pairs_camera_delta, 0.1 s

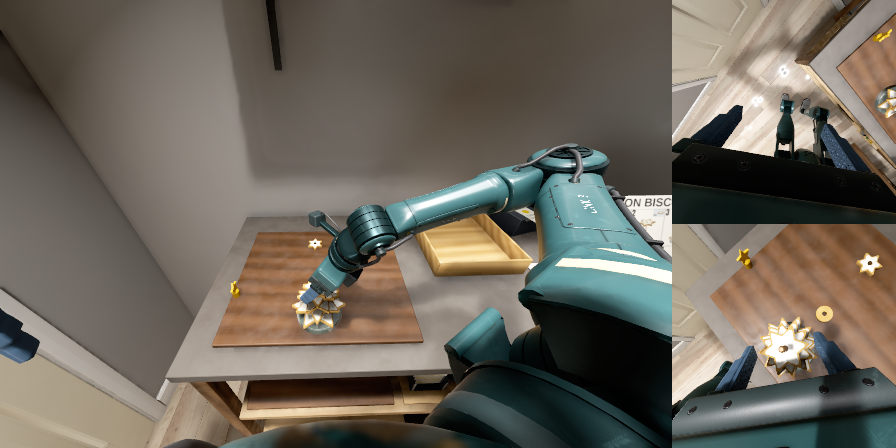R -39 126 484, -44 56 70, 47 -52 71, 79. L -358 139 192, 0 80 59, 84 -32 43, 110. Base. Head -32 36. Camera 516, 0 -80 -59

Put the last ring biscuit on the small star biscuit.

R: position x=+0 y=-31 z=-11 rotation rx=+0.0 ry=-2.8 rz=-2.1 | L: position x=+0 y=+0 z=+0 | head pan=+0.1 tilt=+0.0
